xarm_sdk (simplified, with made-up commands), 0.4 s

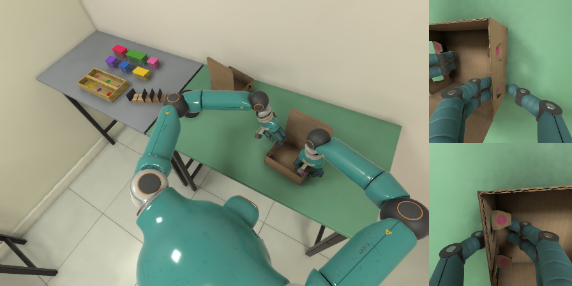R 482 -84 918, 1 -5 -100, 5 100 -5, 22, tips 0 -21 146, 12 19 146, -12 18 146. L 518 83 958, 9 -35 -93, 8 94 -34, 24, tips 0 21 145, 12 -20 147, -12 -20 146. Base. Camera 9 -126 1811, 35 41 -84, 62 -77 -13
right.set_servo_cartesian([482.4, -84.0, 918.5, -177.2, 1.0, 177.2])
right.set_gripper_position(151)
right.move_thumb(0.0, -21.1, 145.6)
right.move_index(11.5, 18.5, 145.8)
right.move_middle(-11.5, 18.5, 146.1)
left.set_servo_cartesian([518.0, 82.9, 957.9, -160.0, 6.6, 177.5])
left.set_gripper_position(164)
left.move_thumb(0.0, 21.2, 145.3)
left.move_index(11.5, -20.4, 146.6)
left.move_middle(-11.5, -20.1, 146.4)
base.move(0.0, 0.0, 0.0)

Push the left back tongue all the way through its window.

right.set_servo_cartesian([482.4, -86.2, 911.9, -176.8, 0.9, 177.2])
right.set_gripper_position(190)
right.move_thumb(0.0, -21.3, 145.6)
right.move_index(11.5, 24.6, 149.1)
right.move_middle(-11.5, 24.2, 148.3)
left.set_servo_cartesian([521.2, 81.7, 957.6, -160.0, 6.5, 177.5])
left.set_gripper_position(165)
left.move_thumb(0.0, 20.6, 145.7)
left.move_index(11.5, -20.1, 146.2)
left.move_middle(-11.5, -20.7, 147.0)
